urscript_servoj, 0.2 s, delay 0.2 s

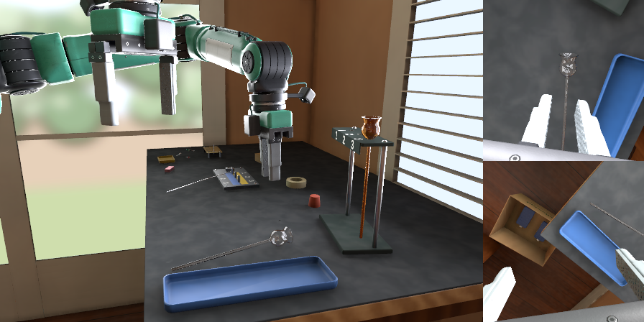R joints 108 6 -92 81 -73 93 -105, 573 77 294, 0 0 -100, 0 100 0, 110. L joints 105 46 -112 86 99 -77 -100, 673 323 154, 6 0 -100, 67 -74 4, 26. Torso joints 598. Camera 895 -310 347, -40 88 -25, 91 41 0
servoj([1.8795, 0.1131, -1.6007, 1.4100, -1.2714, 1.6248, -1.8400]) # right
rq_move(0) # right
servoj([1.8359, 0.8058, -1.9588, 1.5033, 1.7340, -1.3417, -1.7505]) # left
rq_move(195) # left
set_torso([0.598])

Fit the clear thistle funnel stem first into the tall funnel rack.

servoj([1.8210, 0.8022, -1.9582, 1.4964, 1.7302, -1.3328, -1.7524]) # left
rq_move(120) # left
